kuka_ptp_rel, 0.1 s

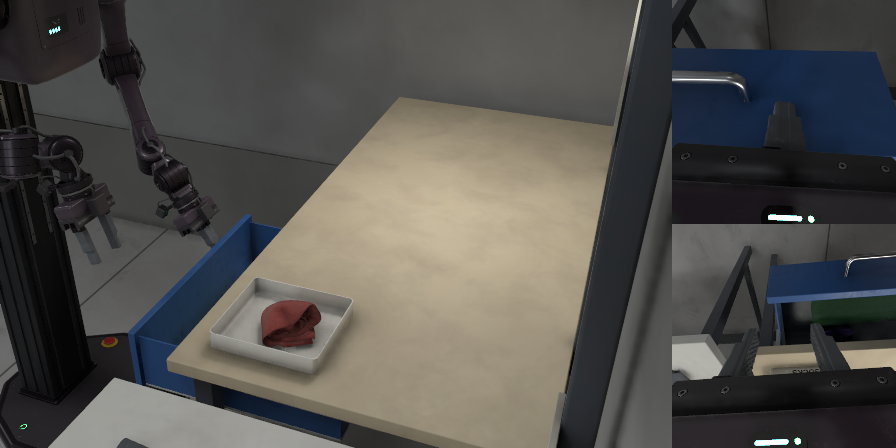R joints -32 21 3 129 -49 -71 62, 324 -229 924, 32 -2 -95, 0 100 -3, 56. L joints -15 20 -41 85 22 -33 25, 363 127 729, 55 -3 -83, 7 100 2, 0. Torso joints 873. Base. Camera 1222 -1265 1737, -32 80 -50, 93 37 0

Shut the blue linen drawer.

L: PTP_REL {A1 2.60, A2 -1.87, A3 0.42, A4 -3.81, A5 0.36, A6 2.74, A7 0.51}
